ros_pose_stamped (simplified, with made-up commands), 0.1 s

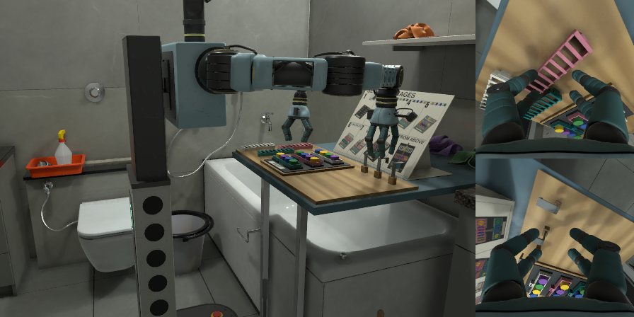R 570 -226 107, -1 0 -100, -91 -42 1, 44, tips 19 -30 131, 19 30 131, -19 30 131, -19 -30 131. L 520 215 63, -13 -12 -98, 67 -74 0, 49, tips 18 33 131, 19 -33 131, -19 -33 131, -19 33 131. Base. Camera -218 -1133 380, 33 91 -26, 94 -34 0
right_pose: {position: {x: 0.5699, y: -0.2262, z: 0.1066}, orientation: {x: 0.844, y: -0.536, z: -0.006, w: 0.002}}
right_gripper: {position: 0.0435}
right_thumb: {thumb_x: 0.0188, thumb_y: -0.0300, thumb_z: 0.1311}
right_index: {index_x: 0.0186, index_y: 0.0297, index_z: 0.1312}
right_middle: {middle_x: -0.0186, middle_y: 0.0296, middle_z: 0.1307}
right_ring: {ring_x: -0.0186, ring_y: -0.0296, ring_z: 0.1312}
left_pose: {position: {x: 0.5196, y: 0.2155, z: 0.0634}, orientation: {x: 0.929, y: 0.359, z: -0.082, w: 0.033}}
left_gripper: {position: 0.0493}
left_thumb: {thumb_x: 0.0185, thumb_y: 0.0329, thumb_z: 0.1312}
left_index: {index_x: 0.0186, index_y: -0.0326, index_z: 0.1309}
left_middle: {middle_x: -0.0186, middle_y: -0.0331, middle_z: 0.1307}
left_ring: {ring_x: -0.0186, ring_y: 0.0326, ring_z: 0.1309}
base: {forward: 0.0000, left: 0.0000, turn_left: 0.000}

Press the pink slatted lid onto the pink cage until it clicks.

right_pose: {position: {x: 0.5959, y: -0.2464, z: 0.1082}, orientation: {x: 0.739, y: -0.674, z: -0.002, w: 0.000}}
right_gripper: {position: 0.0439}
right_thumb: {thumb_x: 0.0188, thumb_y: -0.0297, thumb_z: 0.1312}
right_index: {index_x: 0.0186, index_y: 0.0300, index_z: 0.1313}
right_middle: {middle_x: -0.0186, middle_y: 0.0294, middle_z: 0.1309}
right_ring: {ring_x: -0.0186, ring_y: -0.0293, ring_z: 0.1309}
left_pose: {position: {x: 0.5189, y: 0.2182, z: 0.0626}, orientation: {x: 0.976, y: 0.212, z: -0.048, w: 0.012}}
left_gripper: {position: 0.0497}
left_thumb: {thumb_x: 0.0185, thumb_y: 0.0331, thumb_z: 0.1312}
left_middle: {middle_x: -0.0186, middle_y: -0.0326, middle_z: 0.1307}
left_ring: {ring_x: -0.0186, ring_y: 0.0326, ring_z: 0.1310}
base: {forward: 0.0002, left: 0.0001, turn_left: -0.001}
